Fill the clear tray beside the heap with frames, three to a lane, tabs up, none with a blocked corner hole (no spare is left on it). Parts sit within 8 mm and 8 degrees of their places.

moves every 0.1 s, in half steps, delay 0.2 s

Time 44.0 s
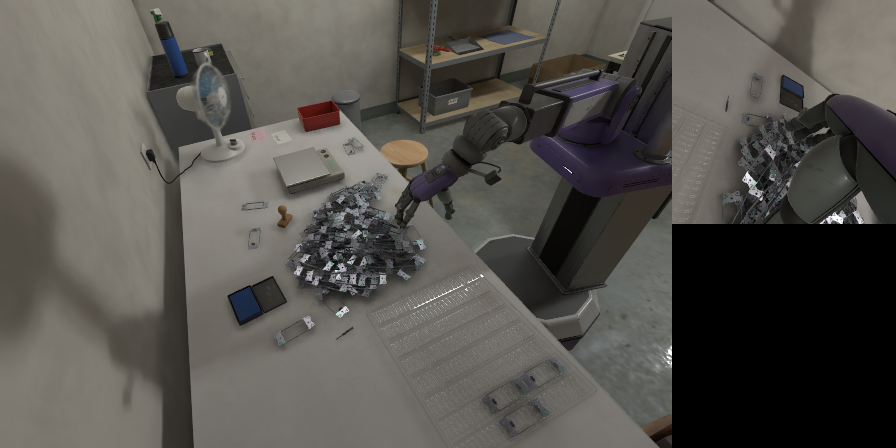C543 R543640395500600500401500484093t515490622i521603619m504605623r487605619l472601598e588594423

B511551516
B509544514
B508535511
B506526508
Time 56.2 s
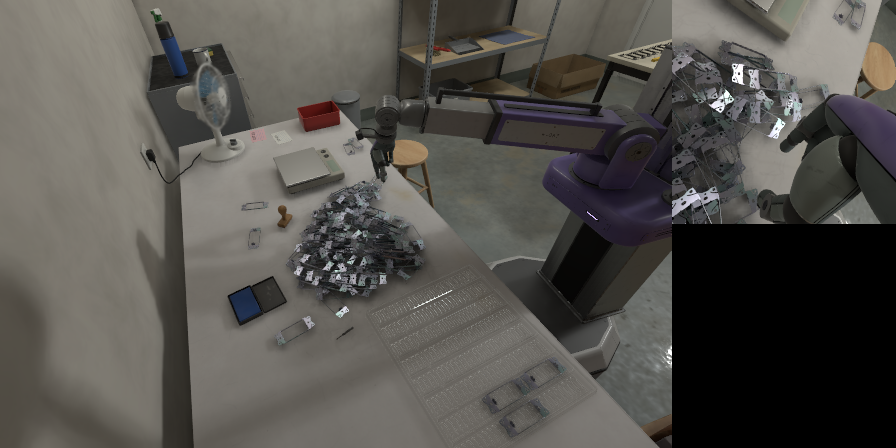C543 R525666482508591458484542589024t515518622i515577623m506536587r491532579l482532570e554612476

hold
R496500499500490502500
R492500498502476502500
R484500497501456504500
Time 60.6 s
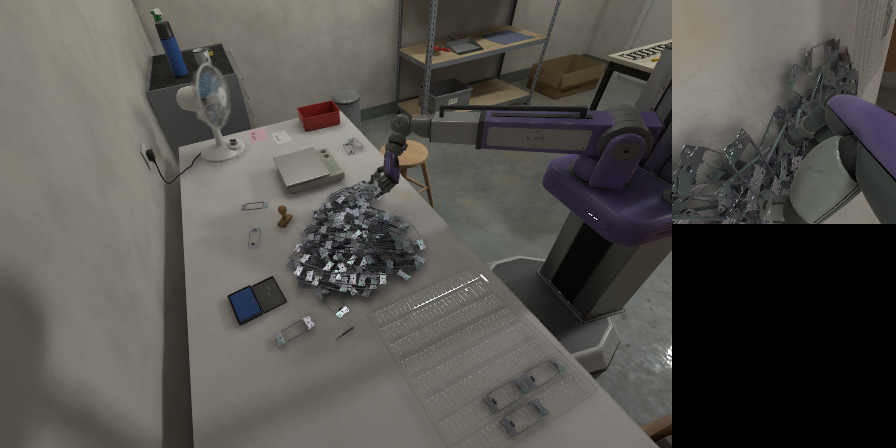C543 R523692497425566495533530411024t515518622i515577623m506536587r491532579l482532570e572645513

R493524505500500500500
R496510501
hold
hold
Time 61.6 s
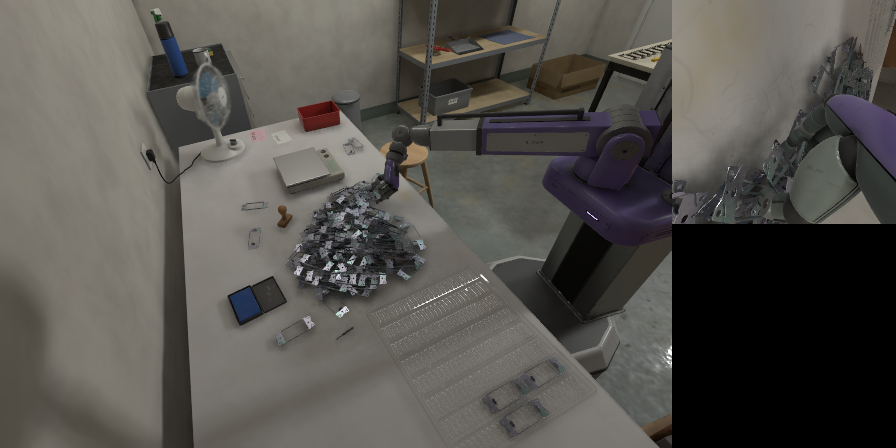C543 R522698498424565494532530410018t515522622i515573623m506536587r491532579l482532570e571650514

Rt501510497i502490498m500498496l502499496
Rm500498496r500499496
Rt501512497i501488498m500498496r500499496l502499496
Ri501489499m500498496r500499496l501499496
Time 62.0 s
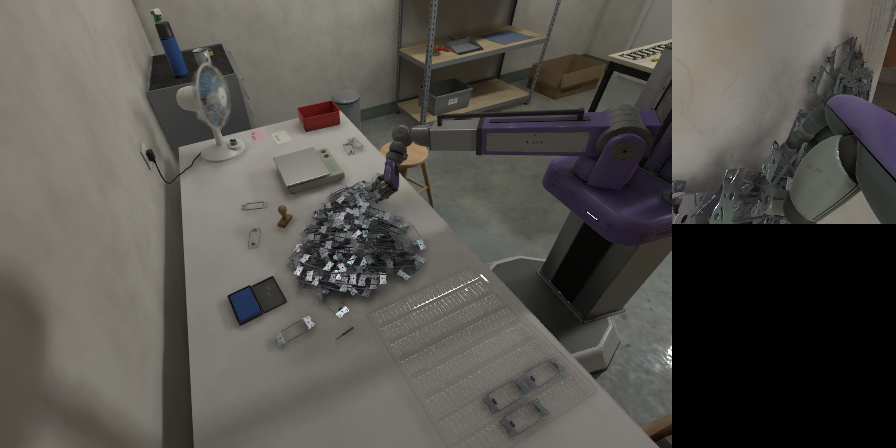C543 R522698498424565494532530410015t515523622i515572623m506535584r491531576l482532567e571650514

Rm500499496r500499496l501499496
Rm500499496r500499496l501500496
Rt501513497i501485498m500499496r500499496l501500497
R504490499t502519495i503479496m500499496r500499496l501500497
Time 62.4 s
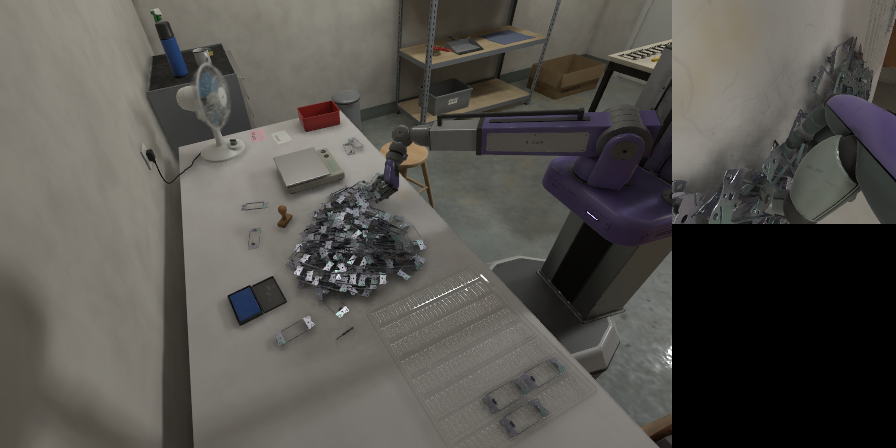C543 R522698498424565494532530410014t515524621i515572623m506533580r491530572l483530563e571650514

R507478497501502496500t502520494i503479495m500499496r500499496l500500498
R509460496506506483500t502522494i503477495m500499496r500500496
R505446495513512466500r500500496l500501499
R499438494519516447500m500500497r500500496l500501499
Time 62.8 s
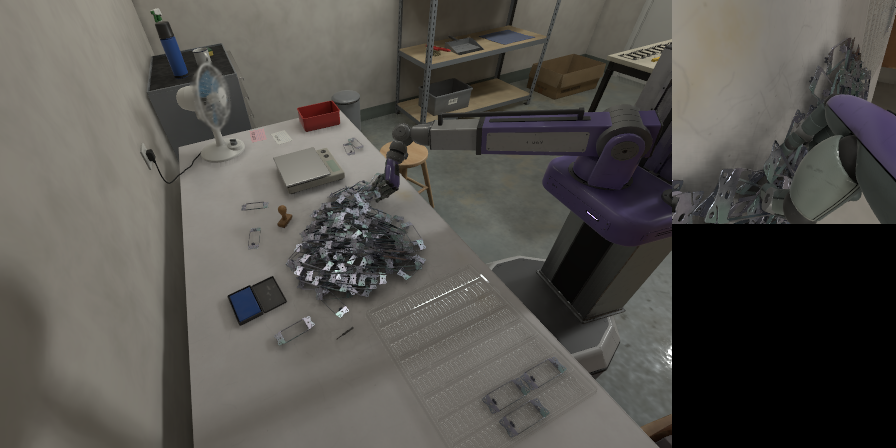C543 R523695498425566495532529410013t515524622i516571623m507532574r492528568l483530558e571646513

R493436496524522434500
R488434499526524426500
R487432501527524428500
R490426500523520439500
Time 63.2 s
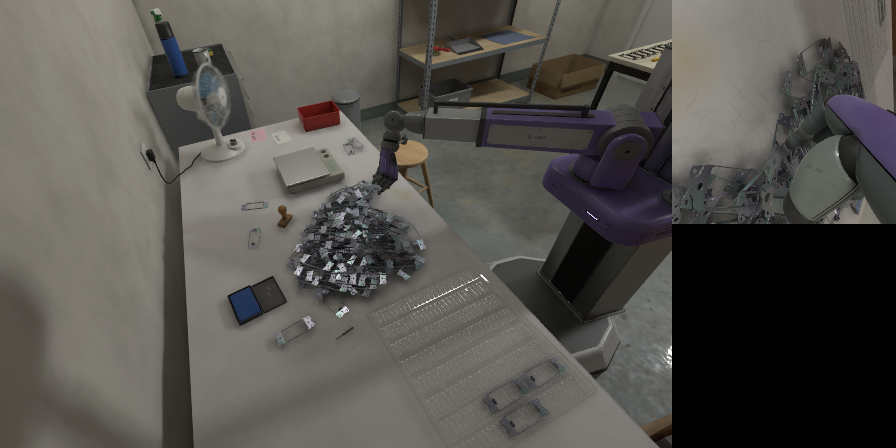C543 R523685498454588512532529410013t515524622i516571623m507532571r492528565l483531556e555629506

R492424500518516453500
R496432499510510471500
R498446502
R502470500
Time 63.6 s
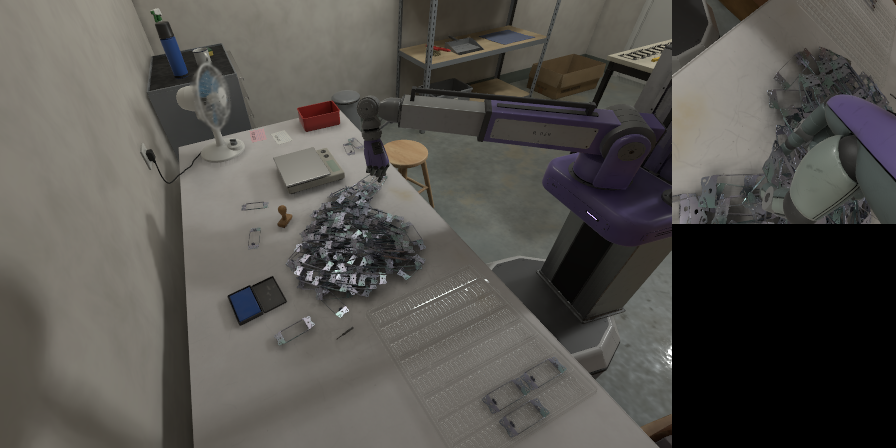C543 R523671499491595528532530410013t515524622i516571623m507532571r492528565l483531556e538616502

hold
hold
hold
R486500489499504504500t502517495i501482496m500501499r500501498
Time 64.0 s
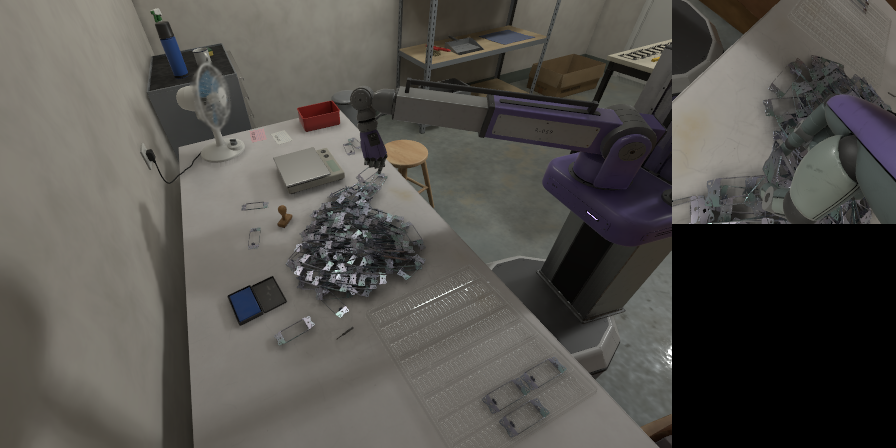C543 R523666499494595529532530410013t515524622i516571623m507532571r492528565l483531556e537613501

R468500475498508512500t502514496i501486497
R442502453494516521500t502512497i501488498
R423504439492522529500t501510498i501490499
R408508423489528532500t500508498i501491499
R402508414485530534500t500507498i501492499m500500502r500500499l501500502
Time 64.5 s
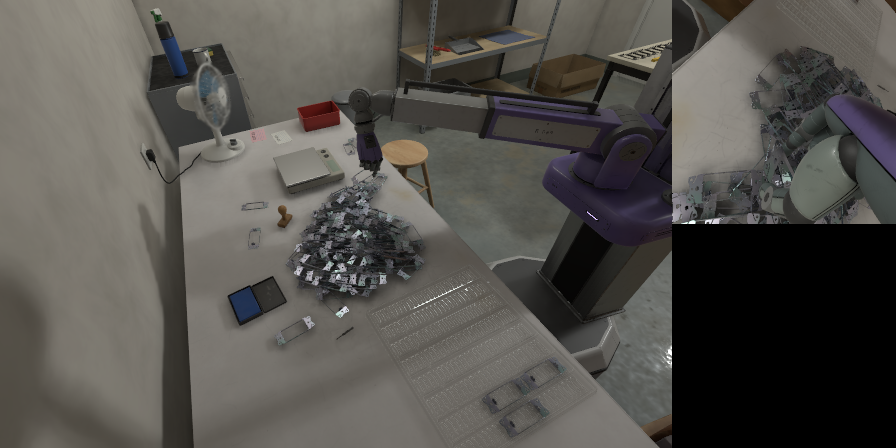C543 R515666493488595528523530407014t516524622i515572623m507533570r492529564l483531556e535613497

R405508408481532533500t500507499m500500503r500501500l501500503
R410508403477534532500t500506499i501493499m500500504r500500501l501500504
R416508396472536527500m500500504r500500502l501500504
R420508393468536524500m500501503l500500504
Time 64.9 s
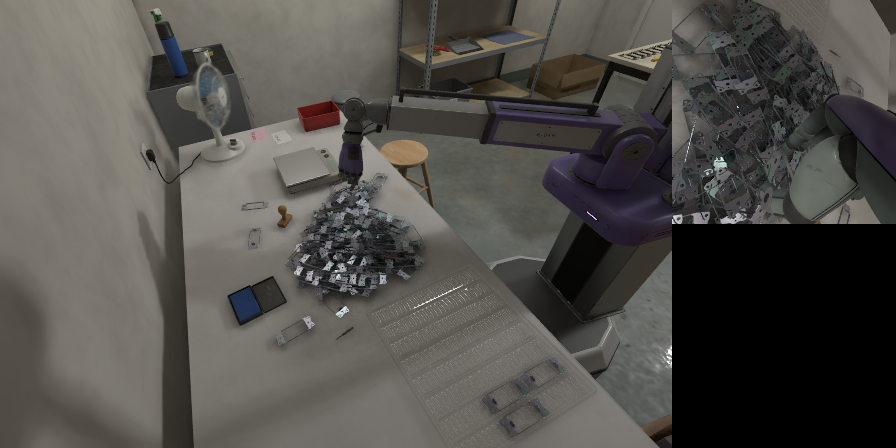C543 R496668476474594523498523403014t516523622i515572623m507533572r492529565l483531557e530617486

R425508388465536519500i501494500m500501503r499500501
R432510386462536516500l500500503
R439510381457536511500t500506499m500500502r500500501
R448510379454536507500
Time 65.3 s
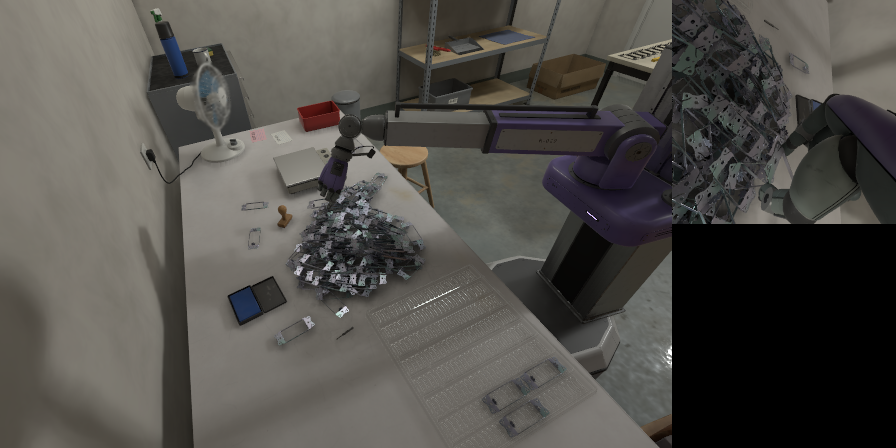C543 R480670456465593511473502404015t516523622i515573623m507533576r492529568l483531561e526624474

R457512374451536502500l501500502
R465512374449534498500
R474512372447532491500
R480512371446530486500
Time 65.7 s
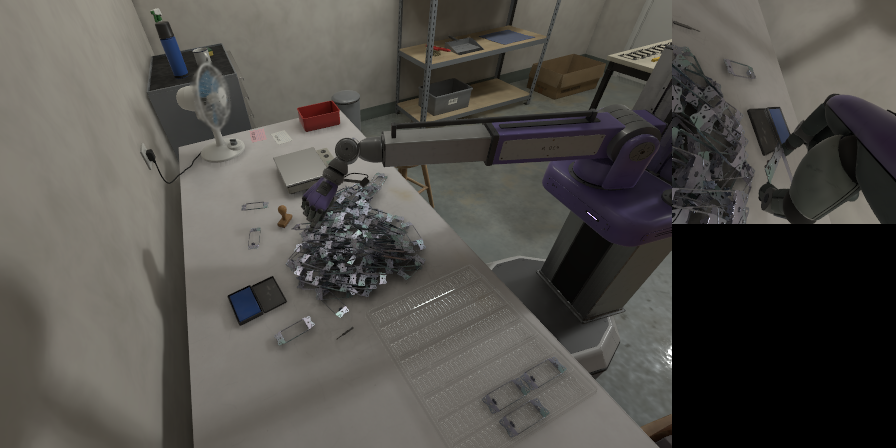C543 R470673431463593492452474417015t516523622i515572623m507533577r492529570l483531562e524633459

R490512371444526482500
R499512369445524478500
R509514369444520474500
R515516370445518470500
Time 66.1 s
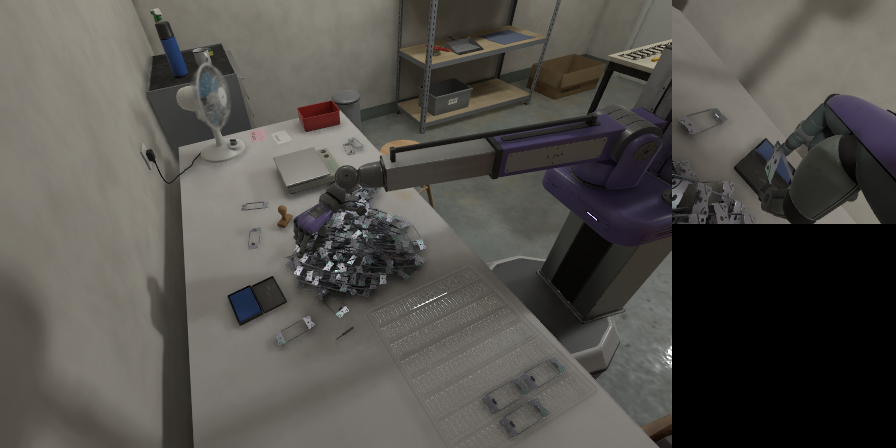C543 R466675406469589466434454440015t516523622i515572623m507533577r492529570l483531562e523643443

R524516374446514466500
R531514374449510463500
R539514375451504461500
R544514377451500459500
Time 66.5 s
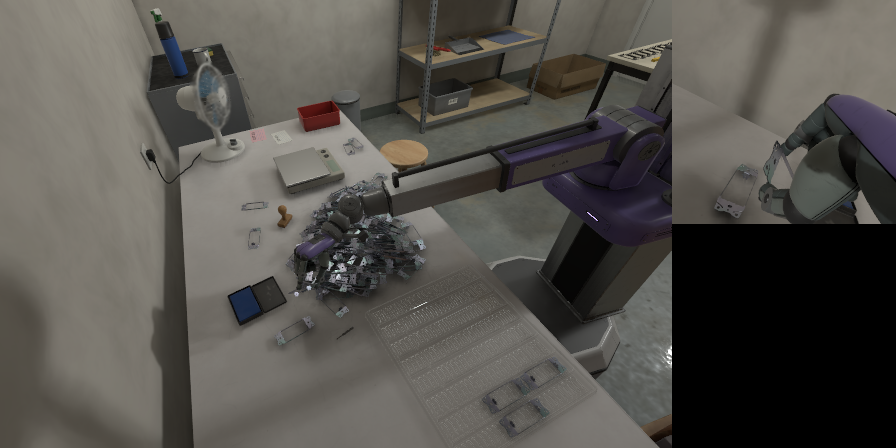C543 R469678380481577439419453466015t516523622i515572623m507533577r492529570l483531562e524652426

R552516380452498455500
R559516384455496454500
R566516389457492454500
R569514394459488453500
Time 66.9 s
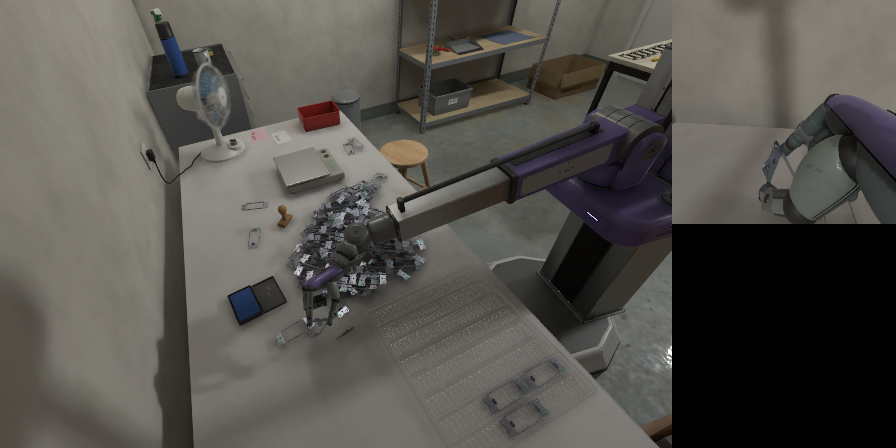C543 R477680358497560420408467478015t516523622i515572623m507533577r492529570l483531562e526658414

R565518414464486456500
R556520436471488463500
R534522476487492477500
R515520507502494490500
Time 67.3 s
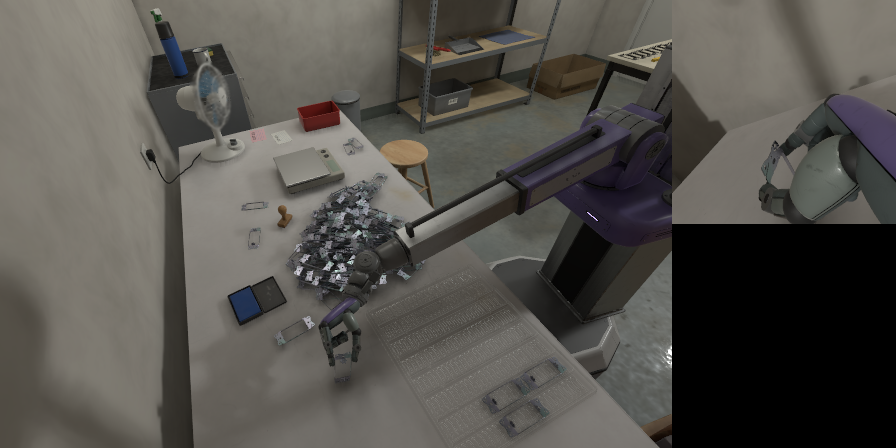C543 R492684335520531407403493477015t515523622i515572623m507533577r492529570l483531562e532669398

R500514531526496503500
R495508534547498512500
R493504533562500517500
R492504529570500519500
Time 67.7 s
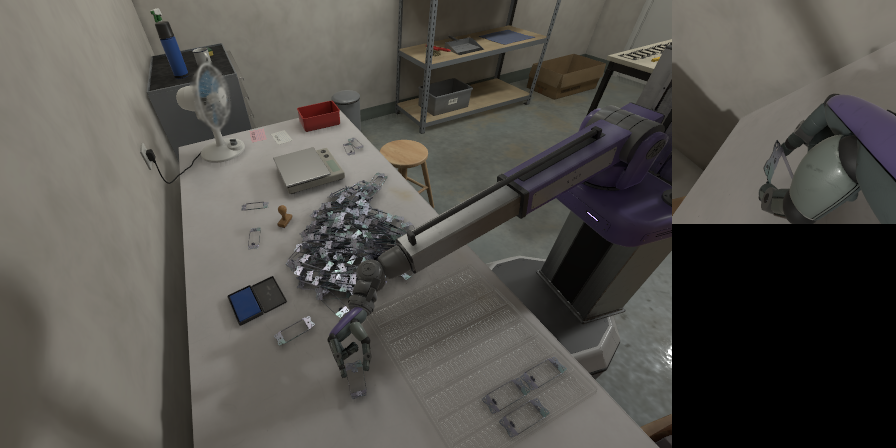C543 R495688336525535409404500474015t516523622i515572623m507533577r492529570l483531562e532666399

R494506527574500520500
R495508523575500522500
R495512522573500522500
R496514518573500522500
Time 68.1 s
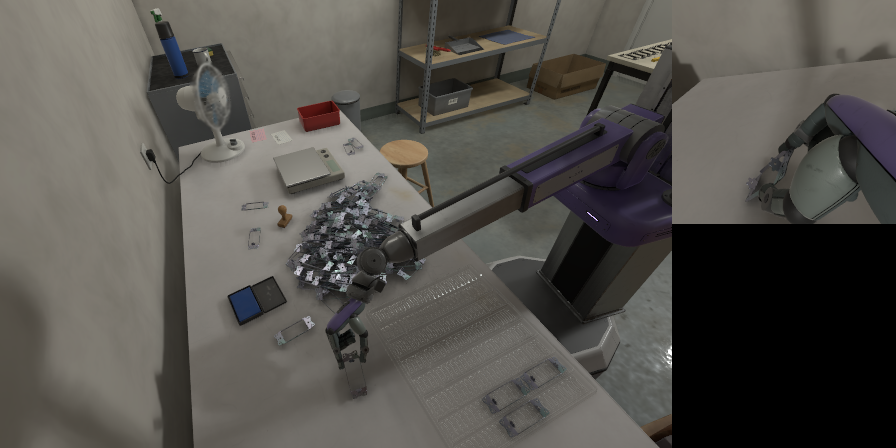C543 R493690341519569430404501474015t516523622i515572623m507533577r492529570l483531562e533655396

R497518514574500520500
R498520512573500522500
R498522510573500522500
R501518506570500519500
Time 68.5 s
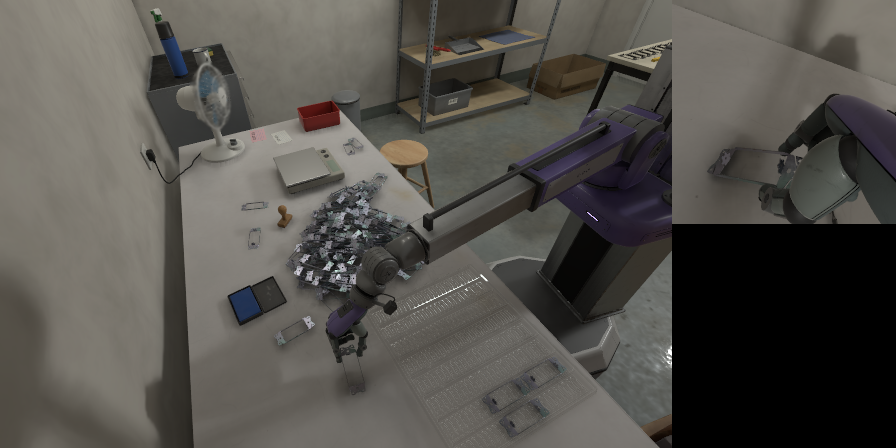C543 R492695347507597476403500474015t516523622i515572623m507533577r492529570l483531562e537645380

R502500500558500516500
R503478496543500511500
R506452493525500507500
R506436489
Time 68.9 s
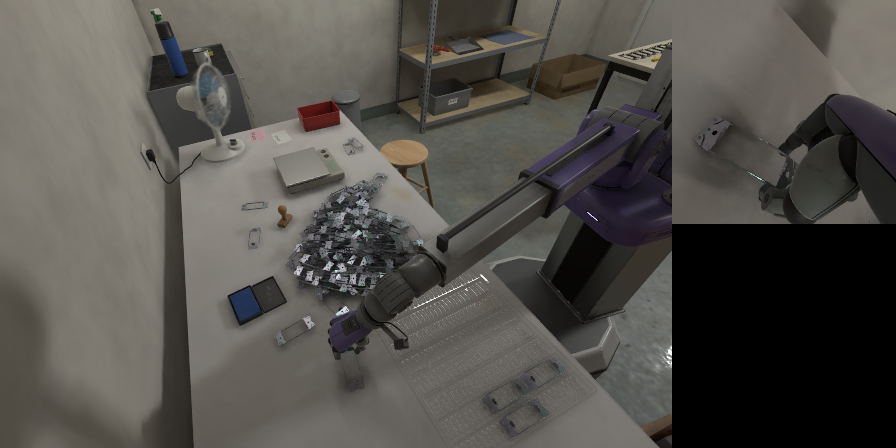C543 R491698349495598517403500474015t516523622i515572623m507533577r492529570l483531562e541645364

R504440491
R504456493
R503476496
hold
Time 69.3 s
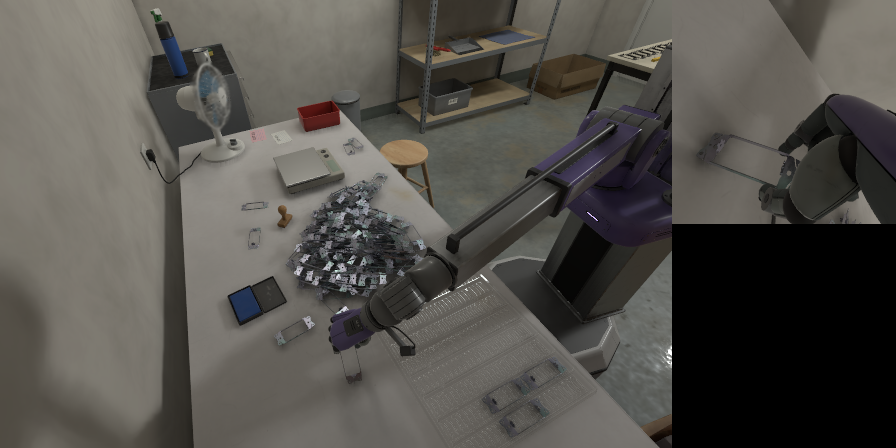C543 R491687347493597525403500474015t516523622i515572623m507533577r492529570l483531562e541636360

R502496502
hold
hold
hold
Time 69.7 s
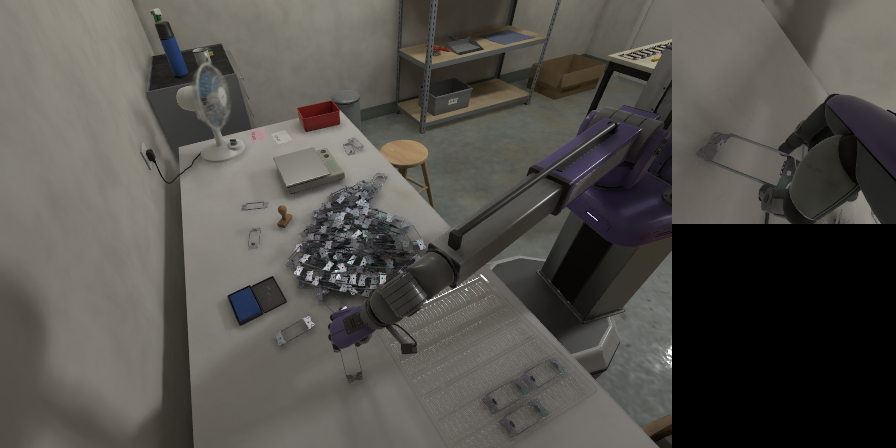C543 R492685347493597525403500474015t516523622i515572623m507533577r492529570l483531562e542635360

hold
R501496504
hold
hold
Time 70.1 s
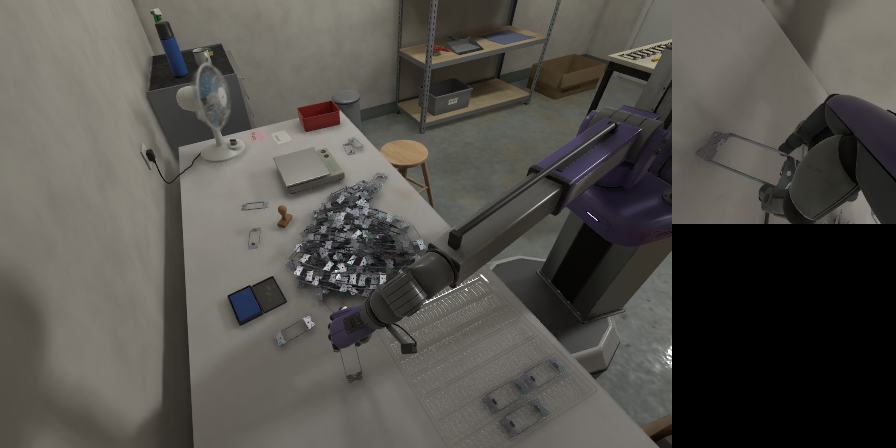C543 R492685347493597525403500474015t516523622i515572623m507533577r492529570l483531562e542635360

hold
R512492490501490496500
R528484475504478491500
R551476451506458483500
R569470435505444477500
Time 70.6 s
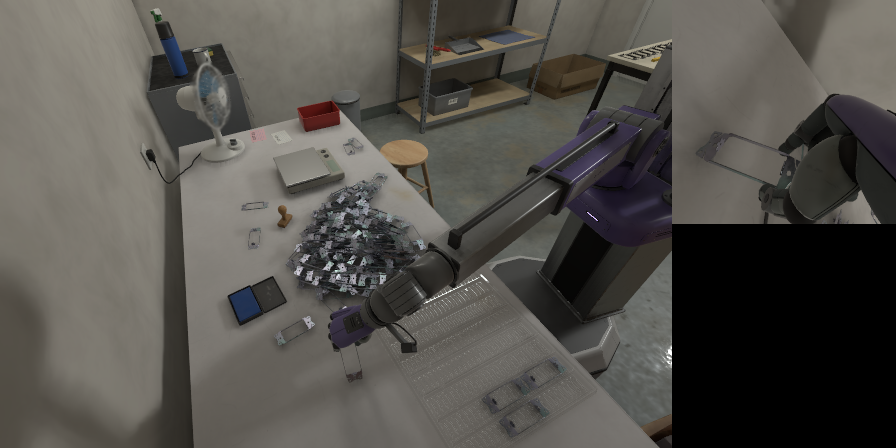C543 R493685346494597525404501471015t516523622i515572623m507533577r492529570l483531562e542633360

R582472423503432474500
R591476419501424474500
R595484420499420477500
R596490424496420479500
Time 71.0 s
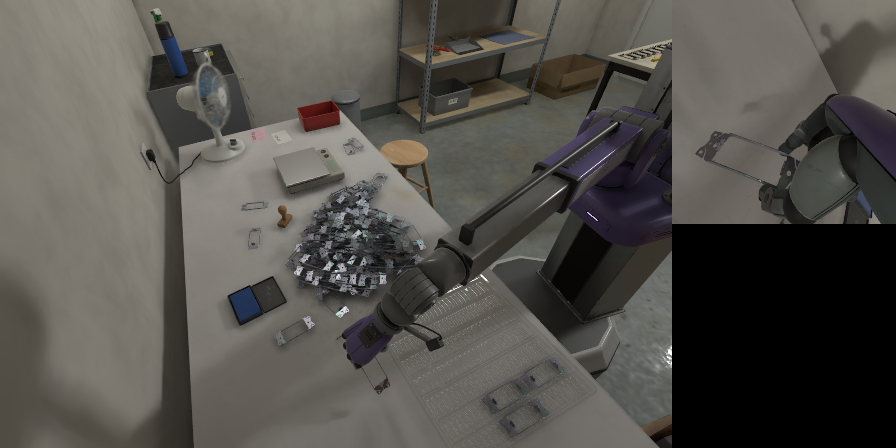C543 R506680333498596527423516438015t516523622i515572623m507533577r492529570l483531562e547626354

R599500427492418482500
R599506427487418483500
R598516431482418486500
R600522433480420488500
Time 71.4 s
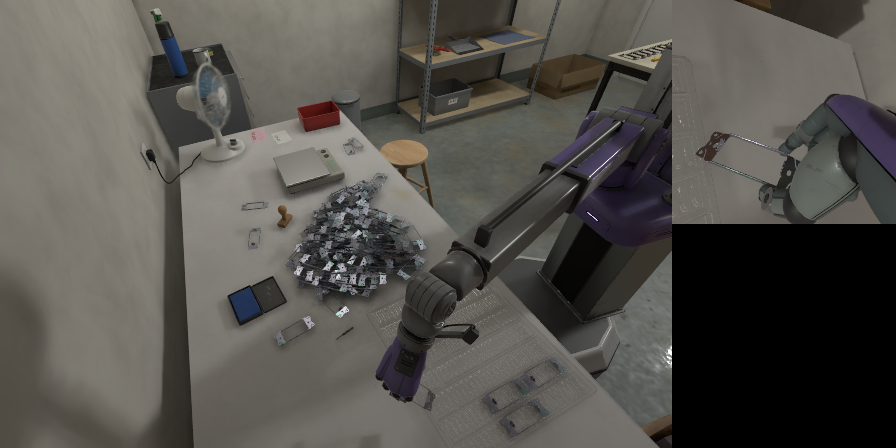C543 R524679318496597524468521408015t516523622i515572623m507533577r492529570l483531562e551625349

R598526441477424491500
R591528448475430493500
R572526460477444493500
R550520474483462494500
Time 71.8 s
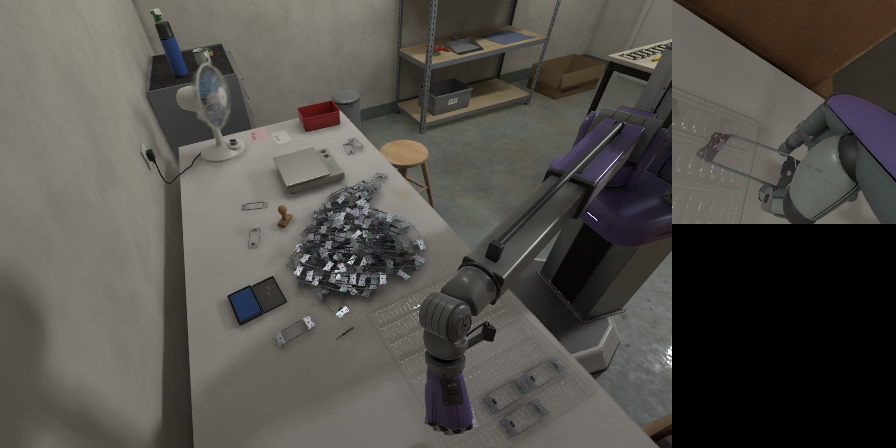C543 R542684305494599508519510402015t516523622i515572623m507533577r492529570l483531562e556632344

R527508487491480496500
hold
hold
hold
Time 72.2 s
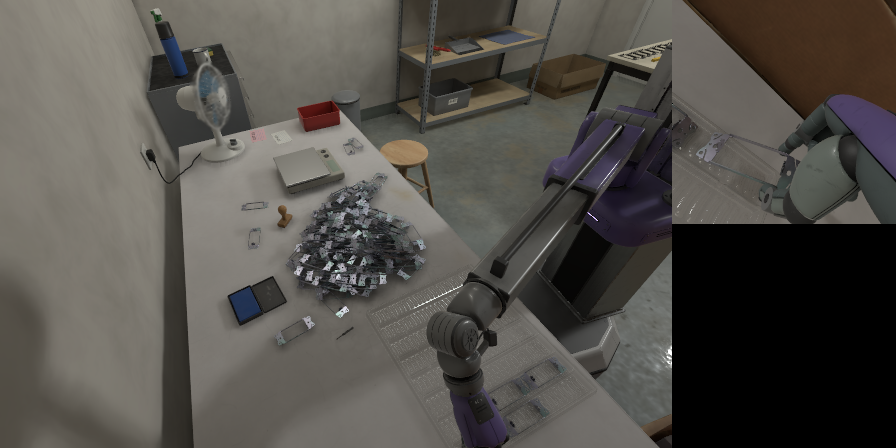C543 R551687299495600497542500409015t516523622i515572623m507533577r492529570l483531562e557636342

R504506503
R507516506
R511526506500500498500
R511528506
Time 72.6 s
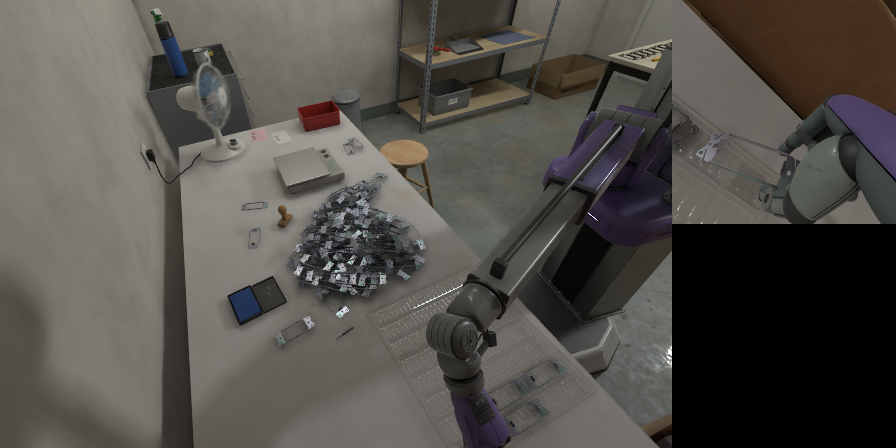C543 R551688299496600497542499409015t516523622i515572623m507533577r492529570l483531562e557638342

R505528503
R498524500
R494522499
R492520498
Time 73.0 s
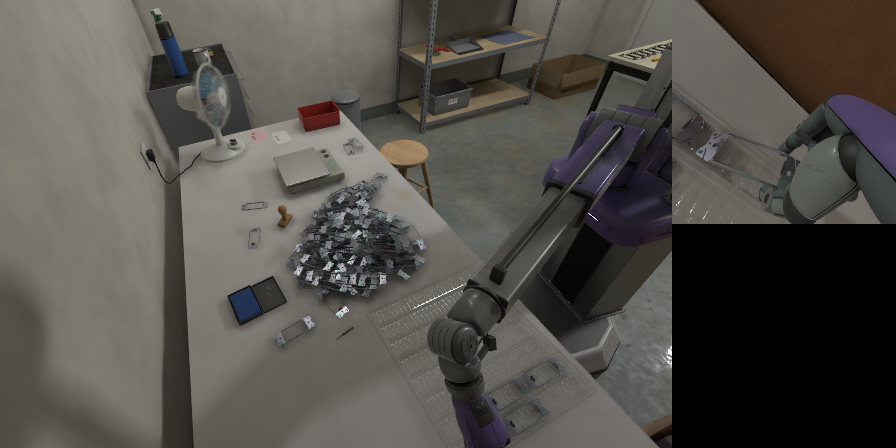C543 R553694300497600498542499409015t516523622i515572623m507533577r492529570l483531562e557643342

R494516499
R496510499
hold
hold
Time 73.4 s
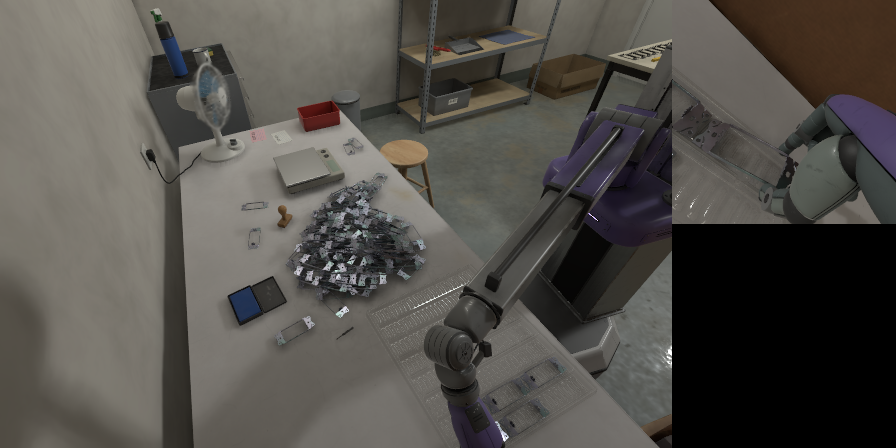C543 R551698299497600498542499409015t516523622i515572623m507533577r492529570l483531562e556646341

hold
Rt500503500i500497500r499500500
Rt501500500i500499500r500500501l500500501
R502494502t500499500i500501500r500500499l500500499
Rr500500499l500500499
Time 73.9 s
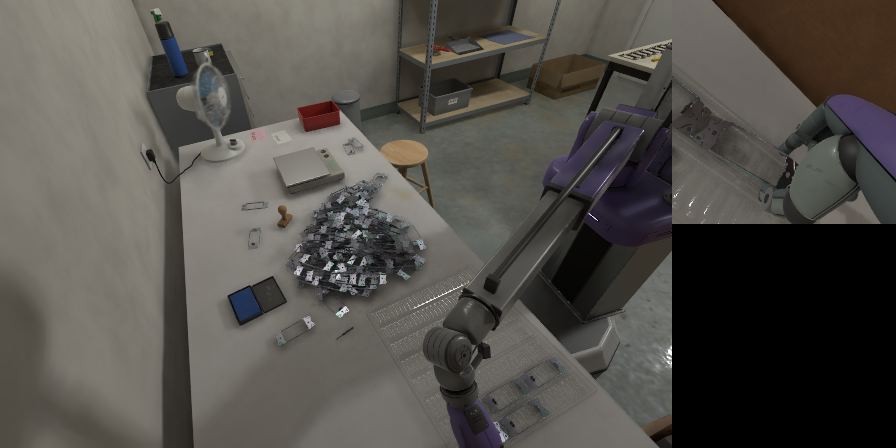C543 R551699299497600498542499409016t516522623i515573623m507533577r492529571l483531563e556646341

R500494502t500499500i500501500l501500500
R500492502i500502500l500500501
R502482502t500496500i500505500r500500501
R501472504500502498500t500495500m500501503r500501503l500500504
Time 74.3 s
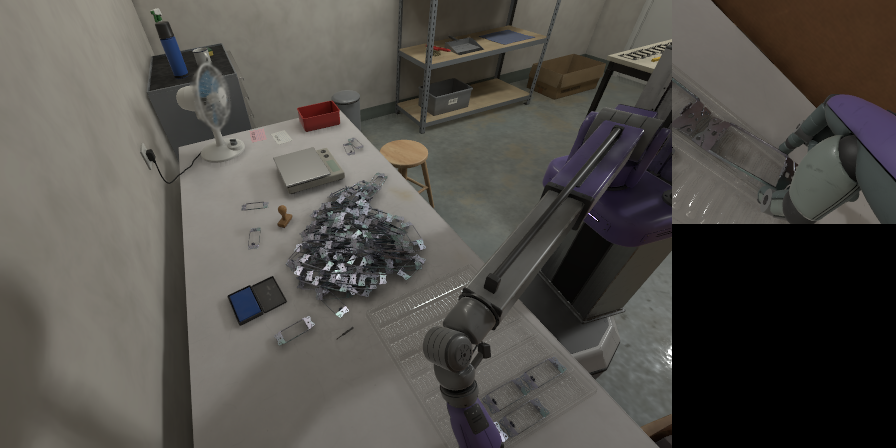C543 R551698299497600498542499409018t516521623i515574623m507533577r492529570l483531562e556646341

R499460514505510495500t500497500m500502507l500500504
R496454528510522490500i500500499m499502507r499501503l500500504
R491458551518540481500i500499500r499501503l500501503
R489470571524556472500m500501503r499501503
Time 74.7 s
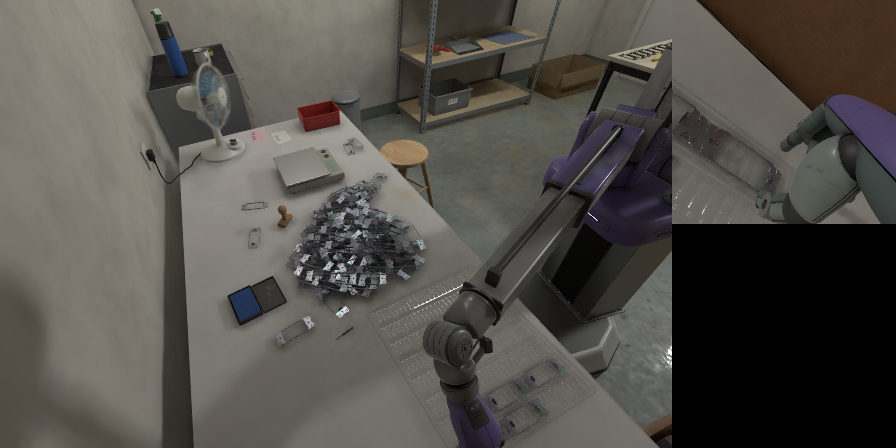C543 R551692302500600501536501407024t516517623i515578623m507535583r492530574l482530566e556640343

R487480581527566467500m500501502r500501503l500501502
R486486585527572467500m500501502l500501502
R486488585529574469500l500501502
R485488583529576469500l500501502
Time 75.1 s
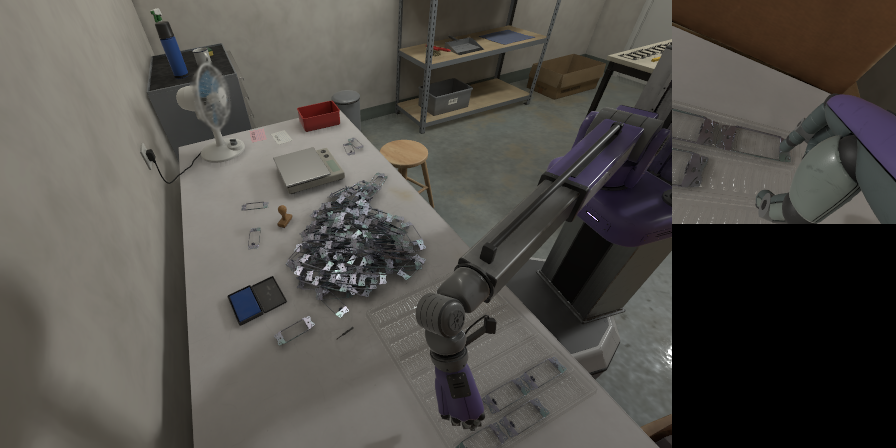C543 R549688316523596513497514401025t516517623i515578623m506536586r491531577l482531568e554635354

R485488581527576471500
R485488579526578473500
R485488579526578475500
R484488578526580475500
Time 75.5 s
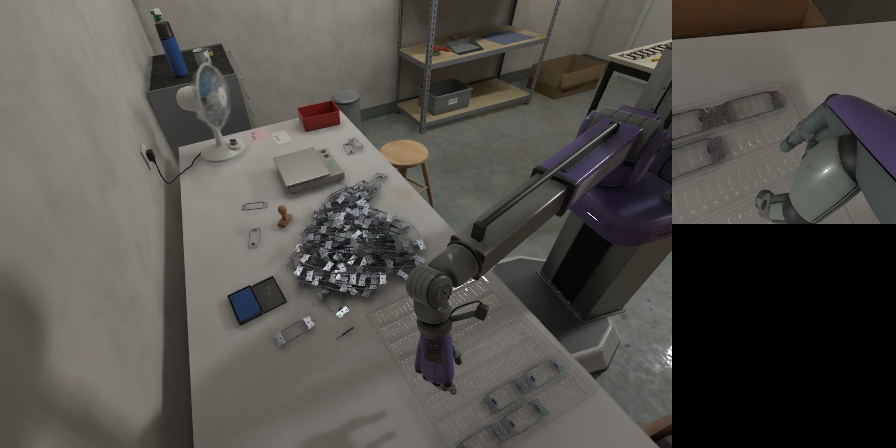C543 R547686332548587511455535418025t516517623i515577623m506536587r491532578l482532570e553633366

R482488576523580478500
R484488576523580480500
R482488576522580482500
R482488576520582482500
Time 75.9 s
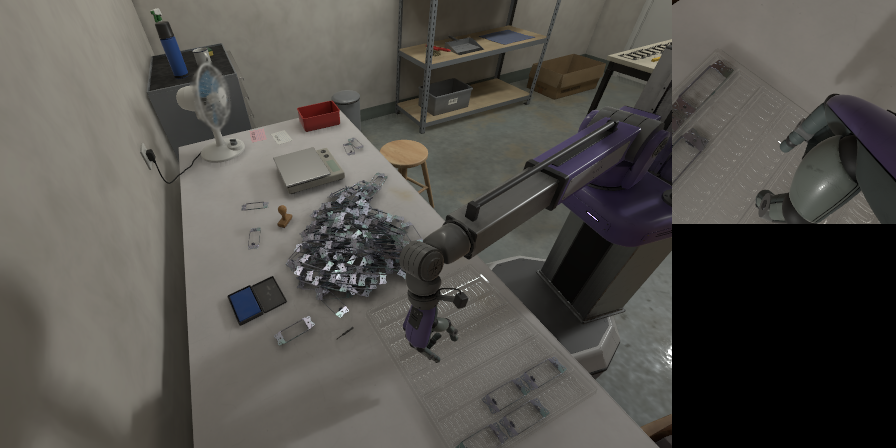C543 R544683346563578493427555458025t516517623i515577623m506536587r491532578l482532570e553630378

R480488577520582484500
R482486578519582488500
R479486581519584490500
R481486582518584492500
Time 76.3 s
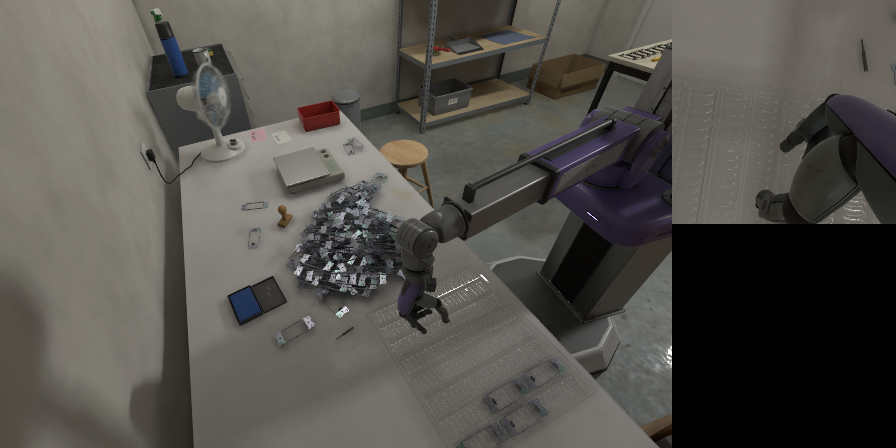C543 R540681359560573469425565508025t516517623i515577623m506536587r491532578l482532570e554628389

R480486586518584492500
R482486586516584493500
R483486588515584495500
R487486591515586497500
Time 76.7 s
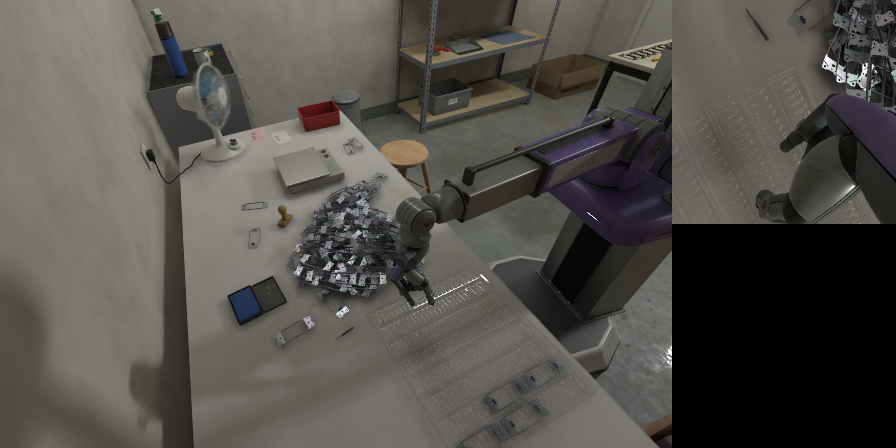C543 R536679375541575448446566552025t516517623i515577623m506536587r491532578l482532570e556624400

R488486594516586499500
R490486594516586501500
R492488594516582503500
R496488587514576503500
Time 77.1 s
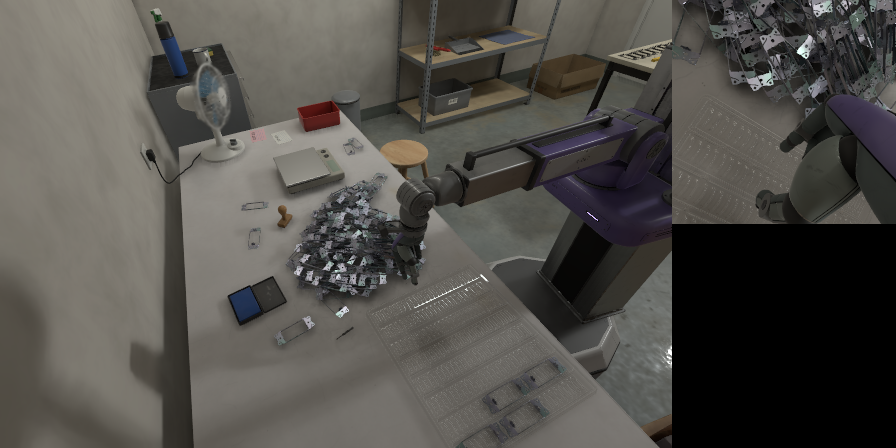C543 R532677390513580441480561577025t516517623i515577623m506536587r491532578l482532570e558622407

R497490571512560502500
R500492549507542504500
R501496527504522503500
hold
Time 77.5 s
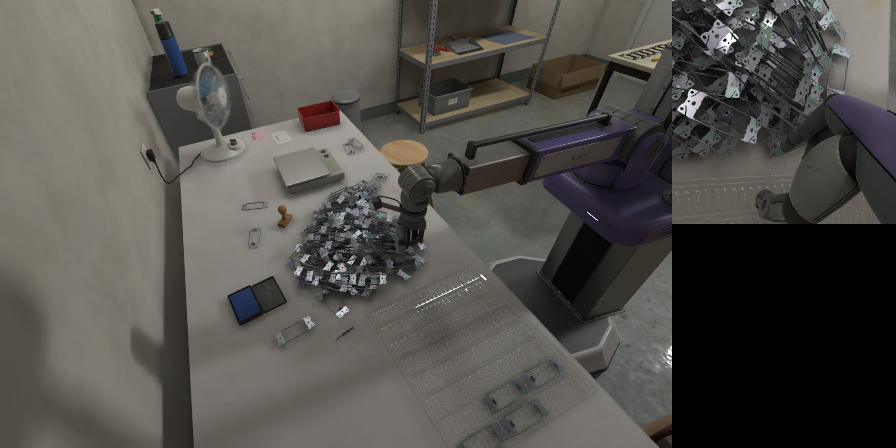C543 R530676406483584449519554582025t516517623i515577623m506536587r491532578l482532570e561620416

hold
hold
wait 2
R496498520502496500500
R489498543505490503500
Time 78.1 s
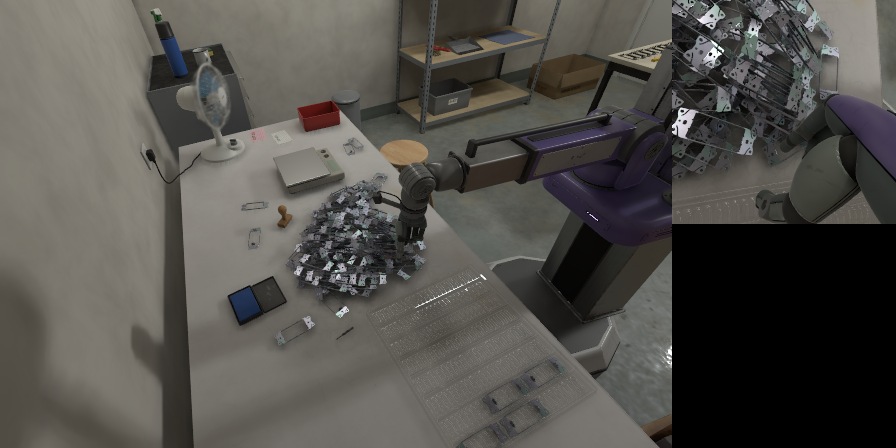C543 R530675407481584450521553582025t516517623i515577623m506536587r491532578l482532570e561620417

R482498578509482506500
R478498604512476509500
R476498624514470509500
R480498635519468508500
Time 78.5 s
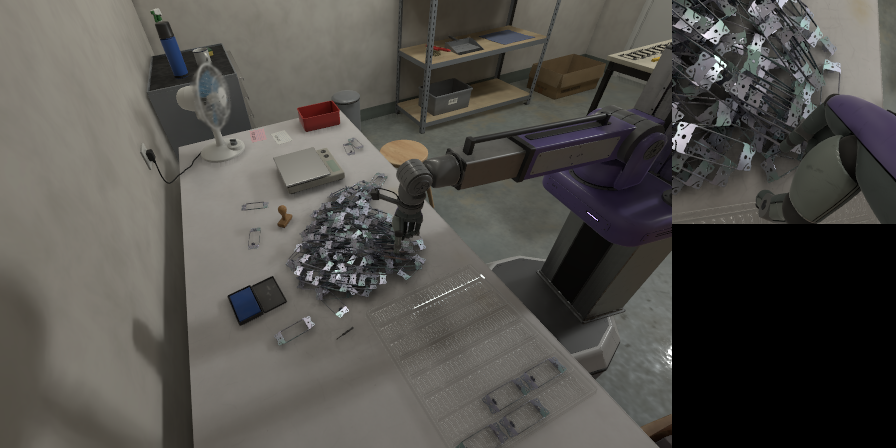C543 R528676417483586452514550585025t516517623i515577623m506536587r491532578l482532570e560621426

R485500638521468506500
R491500639523468507500
R497500638524468503500
R503498640524468501500
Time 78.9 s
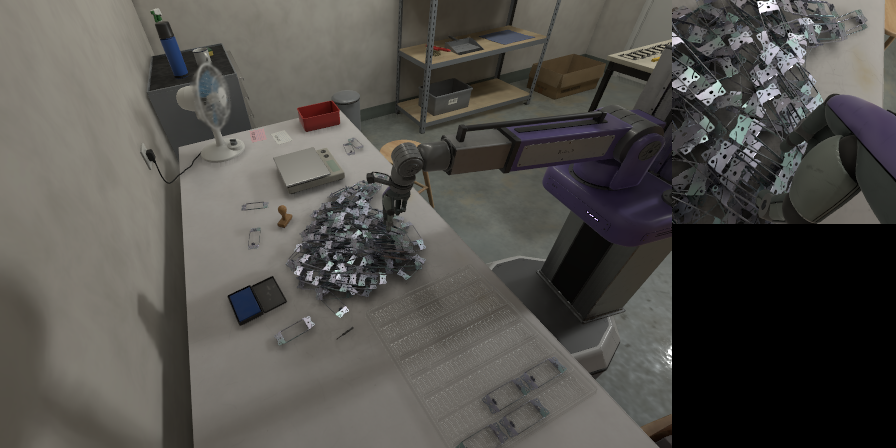C543 R524676442489590459493541591025t516517623i515577623m506536587r491532578l482532570e561622444

R510498637527468498500
R516500636528470496500
R523500634528470494500
R529500633528470492500
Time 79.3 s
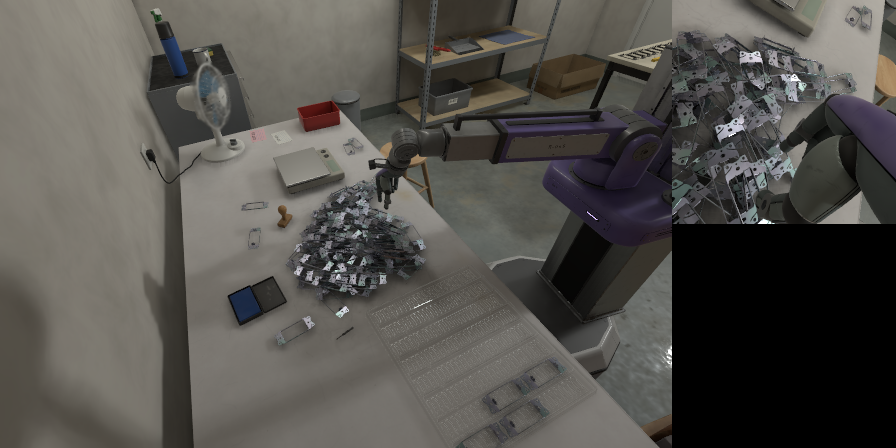C543 R525676469496596472473526593025t516517623i515577623m506536587r491532578l482532570e564623461

R532500627529470490500
R534500618527474489500
R530500592522480490500
R521500564516486493500
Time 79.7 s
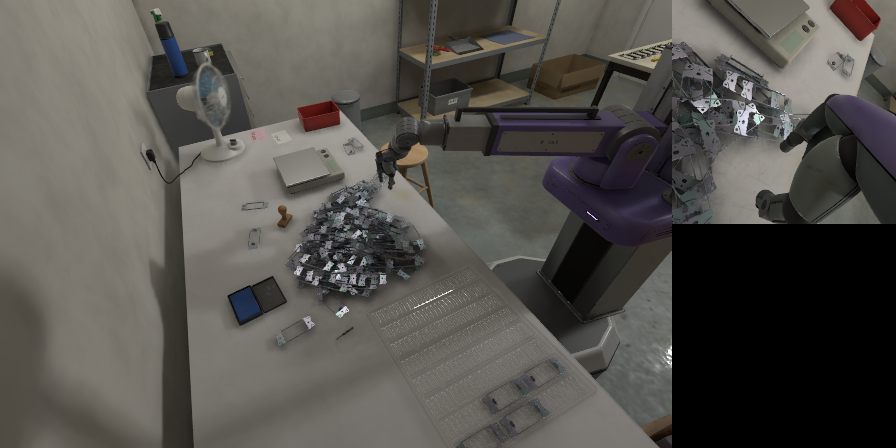C543 R531676494506599489456512589025t516517623i515577623m506536587r491532578l482532570e569624475

R511500533509492496500
hold
hold
hold
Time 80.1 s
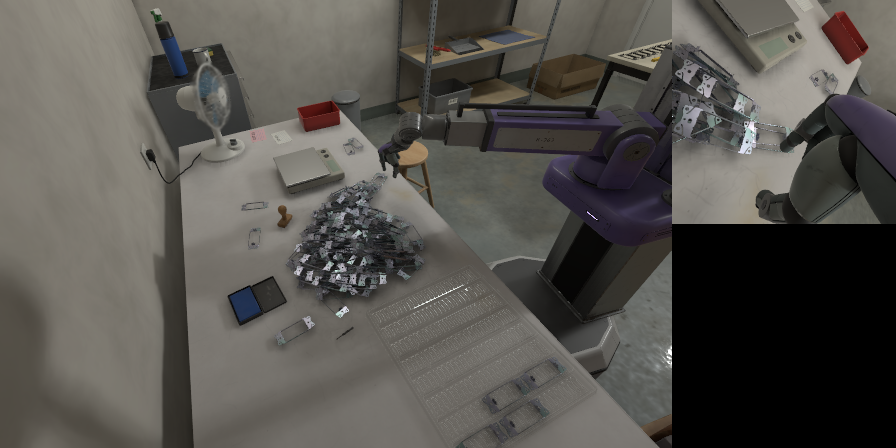C543 R535676506511599499449507586025t516517623i515577623m506536587r491532578l482532570e572625480

hold
hold
R500500498
hold
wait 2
